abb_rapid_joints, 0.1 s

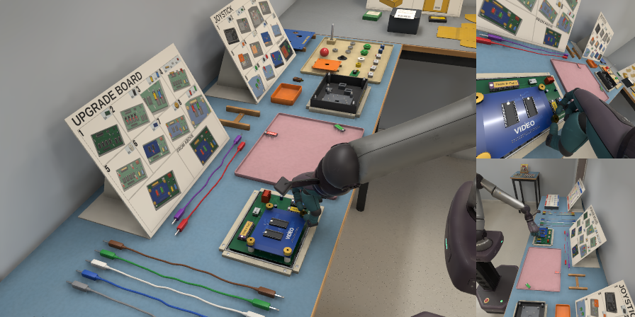R joints -86 35 -64 114 -8 42 86, 443 140 31, -1 -1 -100, 63 -78 0, 11, tips 17 29 106, 18 63 108, 6 45 63, -10 42 56, -22 42 51. Torso joints 596. Base. Camera 275 859 693, 33 -75 -57, -92 -39 -3
MoveAbsJ [-86.5,35.3,-63.5,114.0,-8.2,42.5,86.3], vmax, fine, tool0;
g_MoveTo 10.6;
Set_thumb [17.4,28.6,105.8];
Set_index [17.7,63.5,107.8];
Set_middle [6.3,44.9,63.0];
Set_ring [-10.2,41.7,56.3];
Set_little [-22.1,42.0,50.8];
Set_torso [595.9];
Set_base [0.0,0.0,0.0];

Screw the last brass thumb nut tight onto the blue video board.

MoveAbsJ [-83.0,21.7,-60.3,124.7,-21.3,18.2,63.9], vmax, fine, tool0;
g_MoveTo 10.8;
Set_thumb [17.3,28.3,105.7];
Set_index [18.0,64.7,107.7];
Set_middle [6.3,42.9,69.9];
Set_ring [-10.2,40.7,62.3];
Set_little [-22.1,41.0,54.8];
